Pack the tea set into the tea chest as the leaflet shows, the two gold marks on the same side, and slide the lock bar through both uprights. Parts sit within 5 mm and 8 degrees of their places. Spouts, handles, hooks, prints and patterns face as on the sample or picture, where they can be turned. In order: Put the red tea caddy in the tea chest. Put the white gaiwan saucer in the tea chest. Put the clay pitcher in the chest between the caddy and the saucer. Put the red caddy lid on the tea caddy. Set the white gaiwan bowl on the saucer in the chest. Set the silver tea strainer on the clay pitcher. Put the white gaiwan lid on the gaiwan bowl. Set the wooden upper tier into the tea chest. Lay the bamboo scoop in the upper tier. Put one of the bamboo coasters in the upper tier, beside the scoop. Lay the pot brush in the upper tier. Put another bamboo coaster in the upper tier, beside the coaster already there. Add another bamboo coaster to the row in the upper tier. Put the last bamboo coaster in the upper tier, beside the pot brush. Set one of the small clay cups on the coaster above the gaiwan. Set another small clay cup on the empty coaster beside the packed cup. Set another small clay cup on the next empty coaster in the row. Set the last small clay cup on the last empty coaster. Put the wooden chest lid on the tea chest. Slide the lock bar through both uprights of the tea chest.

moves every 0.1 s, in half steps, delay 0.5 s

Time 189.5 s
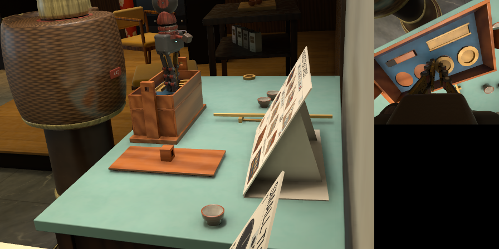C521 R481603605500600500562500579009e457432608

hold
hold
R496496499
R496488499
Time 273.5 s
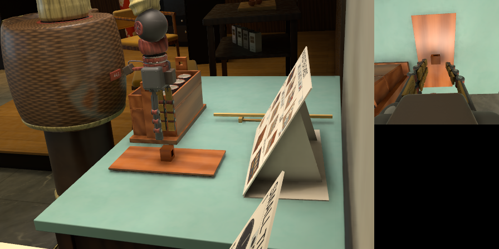C521 R475610526500600500471500404053e449444557

hold
R499496504
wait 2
R499496502
hold
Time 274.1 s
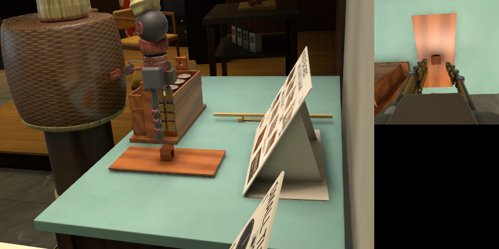C521 R476610526500600500471500404053e449444557

hold
R499504502
R499512502
R500526504
R501534503
R500542504
R499542502
R499538502
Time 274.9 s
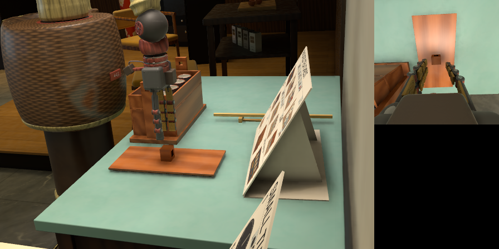C521 R476611526500600500471500404053e449444557

R499532502
R499522502
R499514504
R499504502
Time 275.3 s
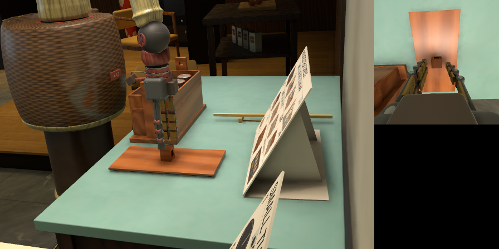C521 R476619527500600501471500404053e451450555

hold
hold
R497498501498502499469
hold
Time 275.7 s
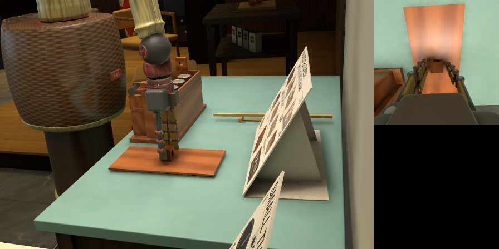C521 R476626527500600500471500404053e453457553

hold
hold
hold
hold
hold
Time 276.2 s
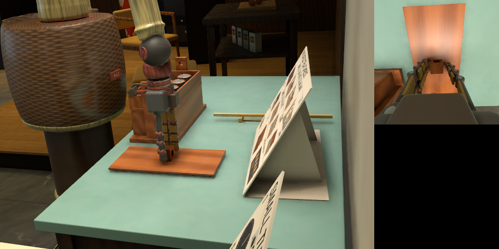C521 R476626527500600500471500404053e453458552

R499496502
hold
hold
hold
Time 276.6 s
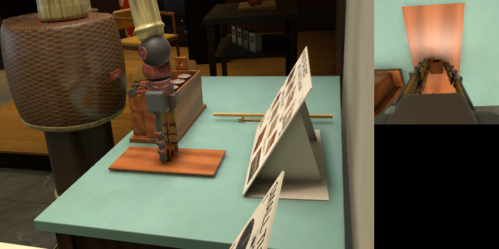C521 R476626527500600500470500404043e453458552

hold
R499486502e496498505
R499474502e493486508
R501454503500498500500e490472515
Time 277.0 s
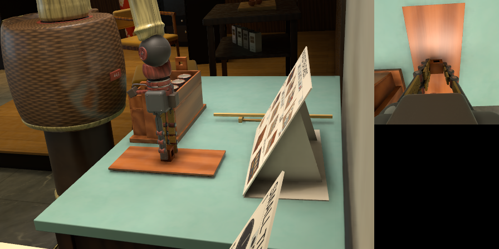C521 R476626527500600500470500404034e453458552

R503438503
R507426505500496500500
R508424507500494500500
R515424506500492500500
